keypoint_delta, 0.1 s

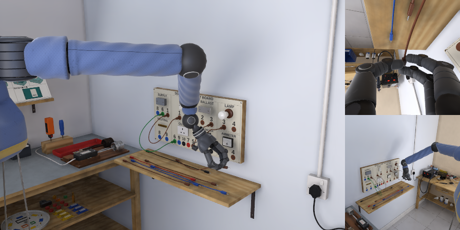R 227 631 1561, 57 81 -15, 53 -22 82, 0, tips 0 -9 158, 15 17 162, -15 1 157. Base. Camera 1577, 0 24 97, 100 1 0

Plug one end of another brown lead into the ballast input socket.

R471469463505498509501500511t500517488i500481489m500492495
